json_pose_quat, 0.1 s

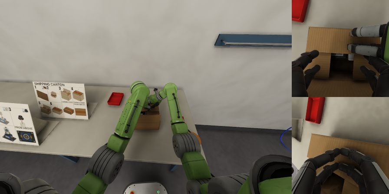R 619 -36 128, 20 56 -80, 15 -83 -54, 0, tips 18 -7 146, 18 6 146, -18 2 143, -18 -10 147. L 555 7 184, 38 1 -93, -1 -100 -1, 96, tips 17 57 148, 18 -54 148, -18 -54 148, -18 54 148. Base. Head -3 44. Camera 116 -5 710, 72 -4 -70, -5 -100 0
{"right": {"position": [0.619, -0.036, 0.128], "rotation": [0.292, -0.948, -0.040, -0.120], "gripper": 0.000, "thumb": [0.018, -0.007, 0.146], "index": [0.018, 0.006, 0.146], "middle": [-0.018, 0.002, 0.143], "ring": [-0.018, -0.010, 0.147]}, "left": {"position": [0.555, 0.007, 0.184], "rotation": [0.005, -0.981, 0.005, -0.192], "gripper": 0.096, "thumb": [0.017, 0.057, 0.148], "index": [0.018, -0.054, 0.148], "middle": [-0.018, -0.054, 0.148], "ring": [-0.018, 0.054, 0.148]}, "base": [0.000, 0.000, 0.000], "head": [-0.054, 0.767]}

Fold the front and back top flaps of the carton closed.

{"right": {"position": [0.617, -0.036, 0.122], "rotation": [0.292, -0.947, -0.041, -0.124], "thumb": [0.018, -0.004, 0.145], "index": [0.018, 0.002, 0.144], "middle": [-0.018, 0.005, 0.145], "ring": [-0.018, -0.005, 0.144]}, "left": {"position": [0.526, 0.025, 0.218], "rotation": [0.003, -0.969, -0.001, -0.248], "gripper": 0.097, "thumb": [0.018, 0.059, 0.147], "index": [0.018, -0.058, 0.146], "middle": [-0.018, -0.058, 0.146], "ring": [-0.018, 0.058, 0.146]}}
